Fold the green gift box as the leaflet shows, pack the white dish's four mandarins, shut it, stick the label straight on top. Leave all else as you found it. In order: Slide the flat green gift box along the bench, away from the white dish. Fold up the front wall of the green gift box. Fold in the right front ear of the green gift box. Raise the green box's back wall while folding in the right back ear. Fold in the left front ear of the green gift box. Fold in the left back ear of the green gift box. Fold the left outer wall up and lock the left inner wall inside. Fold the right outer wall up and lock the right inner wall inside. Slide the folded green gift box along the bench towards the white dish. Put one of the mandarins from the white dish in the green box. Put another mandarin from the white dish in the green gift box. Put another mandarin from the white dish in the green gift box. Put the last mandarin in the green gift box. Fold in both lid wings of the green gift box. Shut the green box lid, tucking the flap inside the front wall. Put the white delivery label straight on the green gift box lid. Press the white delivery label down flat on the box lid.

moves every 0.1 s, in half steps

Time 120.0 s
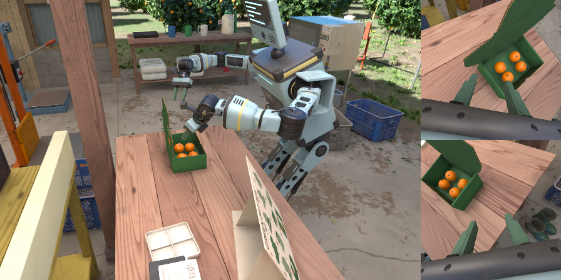C529 R451663655483578440410513542051e515624743 L471655536456578544559487580049e569619491

R461488427486470512500 L477506469508532519500
R463488426484470513500 L475506469508530519500
R462488424483470511500 L472504468507530517500
R460488426483470511500 L470504469507532517500
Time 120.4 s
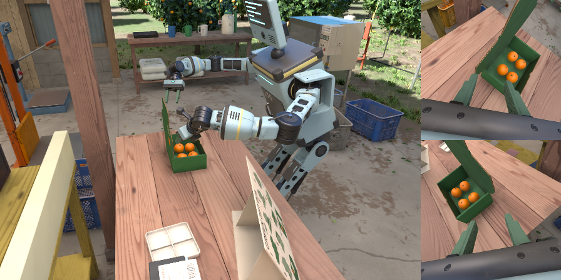C529 R443660639492569429402508519051e505629729 L466656529458570559577492564049e566625493

R459490424486470512500e459510412 L466504470508532516500
R463490426486472512500e461504408 L468506473508528516500
R478492452490482507500 L480502484505518511500
R493496486 L494500494501506504500
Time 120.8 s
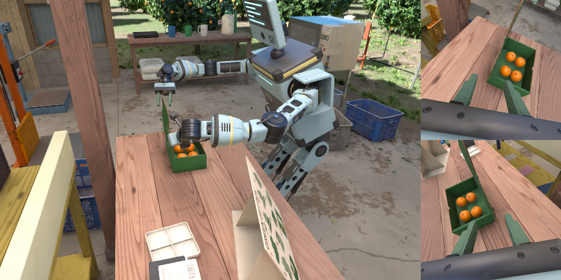C529 R435658624502562422400503499051e498631712 L459657524464562570588497547049e555628501

R499498503
hold
hold
hold
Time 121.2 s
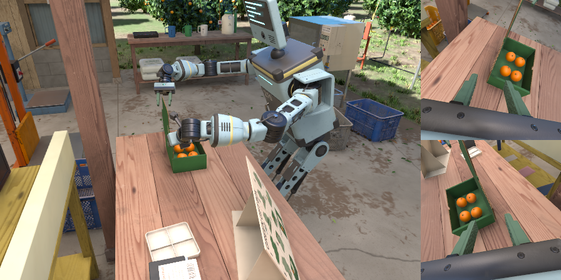C529 R435658625502562421400502499051e498631712 L459657524464562570588498547049e555628501

hold
R498500501 L502500499
hold
hold
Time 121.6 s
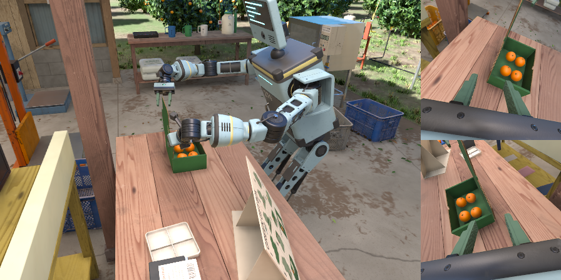C529 R435658625502562421400502500051e498631711 L460657524464562570588498547049e555628501

hold
R504524478499484503500 L495514518499512503500
R506546455499470506494 L491528537499522503497
R507552445499478503500 L485536543499520503500
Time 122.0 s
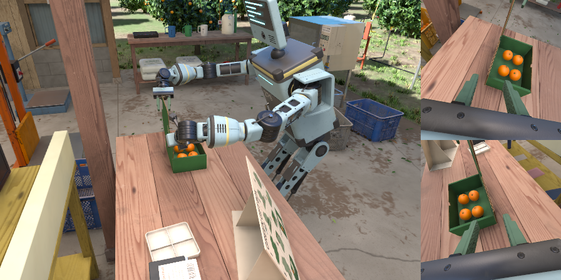C529 R436664619511562422401500486045e496633704 L458661529470562573592500538046e551629504

R507540452500492500494 L485534539499512503493
R506522472 L488528537
R502506492500500500494 L490524533
R498500501 L493516519
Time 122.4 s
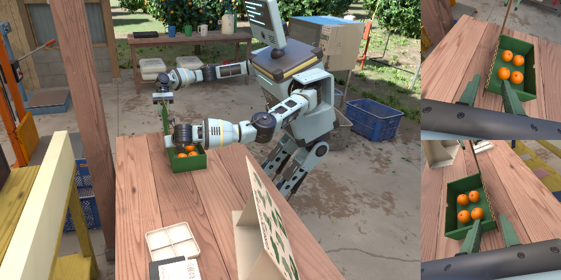C529 R437668614512562422401500485033e495635697 L456667536472561574594501535039e548632509

R500500500500502500494
hold
R501500502500500500494 L500498500500500500494
hold
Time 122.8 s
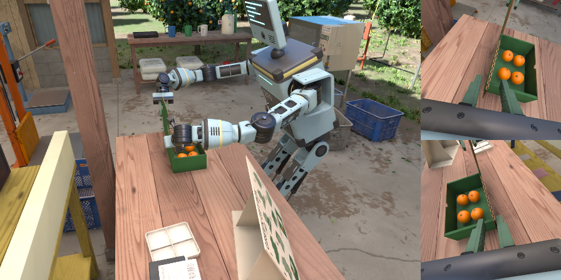C529 R437668614512561422401500485021e495635698 L456667536472561574594501535033e547632509

R500500500500500500494 L500500500500500500494
hold
R500500500500500500494 L500500500500500500494
hold
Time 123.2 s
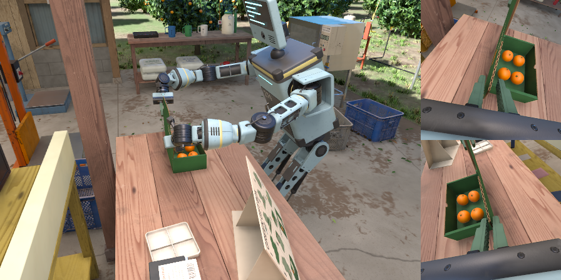C529 R437668614512561422401500485009e495635698 L456667536472561574594501535022e547632509

R500500500500500500497 L500500500500500500494
hold
R500500500500500500497 L500500500500500500494
hold
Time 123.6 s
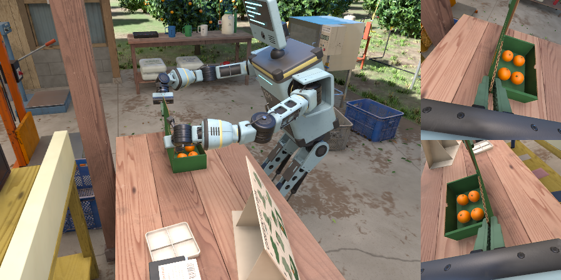C529 R437668614512561422401500485002e495635698 L456667536472561574594501535009e547632509

L500500500500500500497
R500500500500500500504
L500500500500500500497
hold
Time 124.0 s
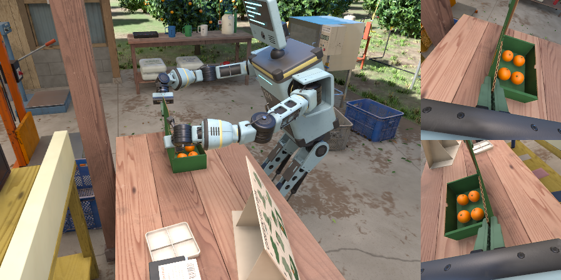C529 R437668614512561422401500485002e495635698 L456667536472561574594501535002e547632509

hold
L500500500502500499504
hold
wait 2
L501500502500500500500
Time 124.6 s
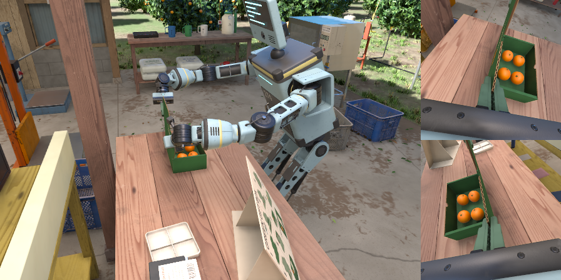C529 R437668614512561422401500485002e495635698 L456667536472561574594501535002e547632510

hold
hold
L500500500
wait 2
R506500501500516500500 L505500504499484498500e533500466
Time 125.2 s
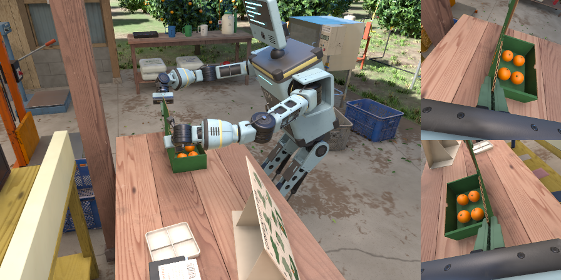C529 R437668614512561422401500485002e495635698 L456667536472561574594501535002e547632509

R512500499500532500500 L512502507499468498500
R517500501501538502500e514494572 L518502509500462500500
R516500499502538499500e514486560 L517502511499462498500
R513500498502540499500 L512502511501462497500
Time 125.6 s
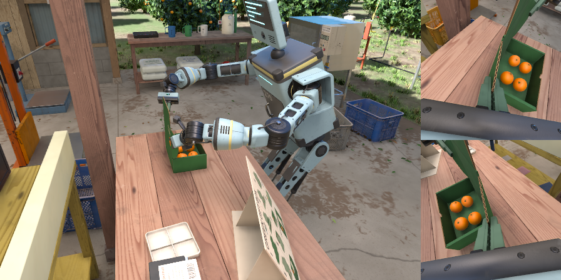C529 R440668614492561422401500510002e498635712 L458667538454561564582501558002e561633498

R514500496501540502500 L512504511499462498500
R514500496501540502500 L512504511499462498500e538476475
R514500496500538500500 L511504512499462498500
R513500494500538500500 L511504512499462498500
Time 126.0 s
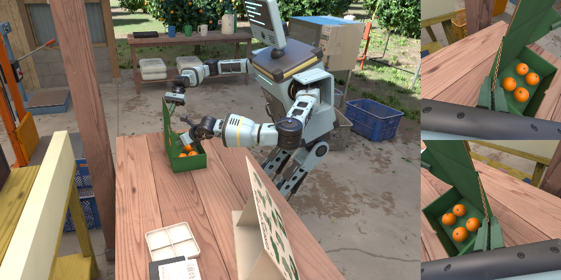C529 R443668613470561427408500538002e500630719 L461667540437561548561501579002e570629492

R512500492500538500500 L510506515499464498500
R512500492501538502500 L510506515499464498500e508504497
R512500492501540502500 L508506516499464498500
R511500491499540503500 L507506517500462500500
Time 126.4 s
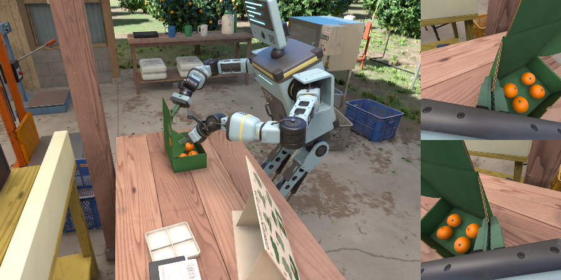C529 R447668611450561438422499562002e500631718 L463667543426560529537502593002e572628490

R511500491499540503500 L506506516501462502500
R509500489498540504500 L504506517501462502500
R509500489498540504500 L503506515499462503500
R511502488496538505500 L503506515499462503500
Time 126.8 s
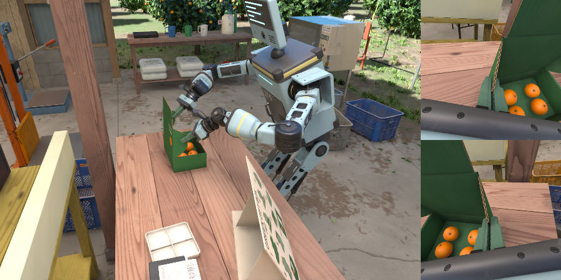C529 R449668609433559455443499582002e499638710 L464667547419558507510501599002e568634493

R514502488494538506500 L503506515499462506500
R514504488494538509500e494522444 L506508516499462510500e462528530
R517506489494536513500e497522445 L507510514499462513500
R519510492492530517500e502530453 L510514515498468518500
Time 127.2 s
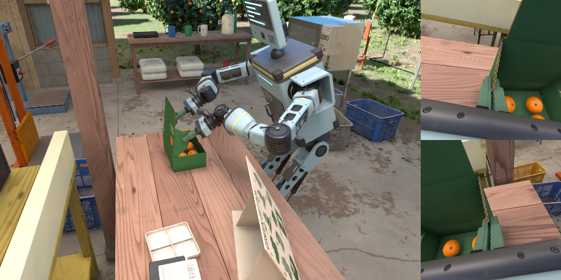C529 R452669606419552473469500595002e497643698 L466668551416552484482501598002e561640499

R521514496489526524500e508536461 L513518513497474524500
R523520499488518529500 L518522509497480531500
R523522502490510533500 L522526507494488535500
R522526504493504536500 L522530504492494534500
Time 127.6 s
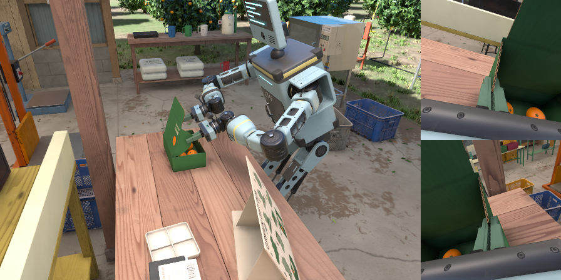C529 R457673606407532482482504598002e500652693 L470672554409531472469497595002e561650504

R521528506494502538500 L521532503490498535500
R519528507495498537500e514528500 L519532499489502534500e522536507
R514528507497494535528e512520504 L518534498487504530500e522528504
R509520506499494524500 L512524497490504521500e514518503
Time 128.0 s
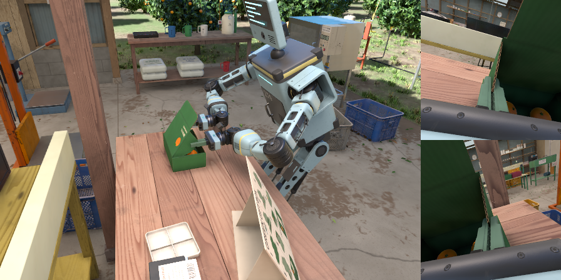C529 R461679607402504478479504598002e503658693 L474678555404503472472497596002e566658505

R504510502 Le506508501
R502500499501500502500
R502498499503500501496 L499504496
R527488508
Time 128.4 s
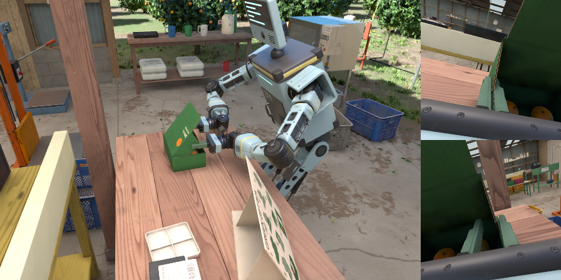C529 R462680607403500477477502597030e504659694 L475679555404499473473498596002e566659505

R558474519501500497494e501500516
R548452536503496493494e493478543
R508430548507490488500e485446572
R477412537506486484494e480426575
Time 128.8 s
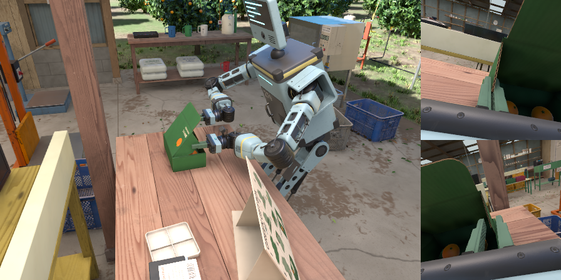C529 R470670615404505474474501596020e503654703 L475679555404499473473498596002e567659505

R467404515506484484500e480420554
R471404493508484483495e481422532
R480404480508486483500e482424512
R495418456508486483497e479436483
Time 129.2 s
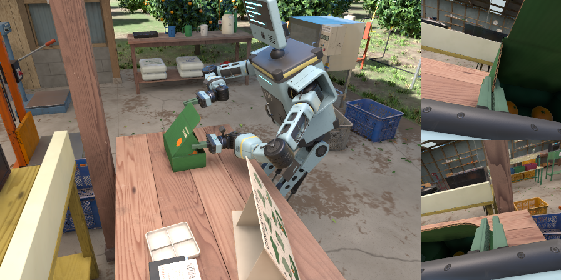C529 R464650615409519463463500593008e499637710 L475679555404499473473498596002e567659505

R510438431508484483500e478450452
R524464410508484483500e479464428
R533484401508486483500e483476413
R537506401507490488500e490496406
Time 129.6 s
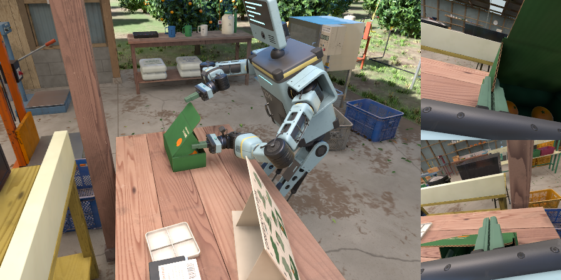C529 R468641597417532455453500588001e494629696 L475679555404499473473498596002e567659505

R537526408e497510406
R541542442
R543550481
R537558505
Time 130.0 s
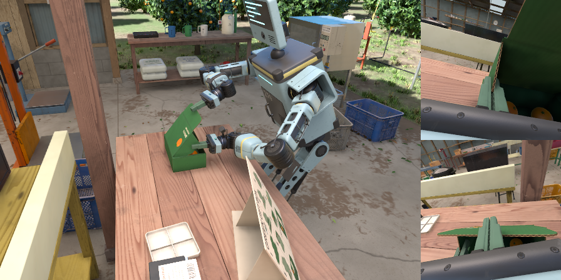C529 R477648585418534454451499587001e494633682 L475679554404499473473498596002e567659505

R526566507e508538502
R509574503e508536504
R492576498e509536506
R472572494e507532507
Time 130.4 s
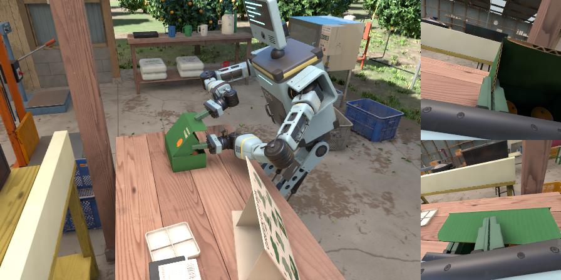C529 R480662585418534454451500587001e496641682 L475680554404499473473498596002e567660505

R457558493e506520508
R477528498
R513494508 L499498498502498499523
R529468512
